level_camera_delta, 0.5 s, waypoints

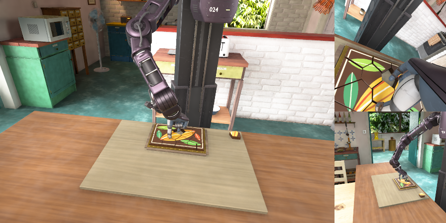R 46 455 664, -3 100 -4, 59 5 81, 32, tips 13 9 104, 12 69 105, 5 38 54, -8 35 48, -18 34 44. Base. Camera 497, 2 48 88, 100 -4 0

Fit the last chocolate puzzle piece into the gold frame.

R501502519488501508499t500501500i500499500m500499508r500498506l500499505 B500500500
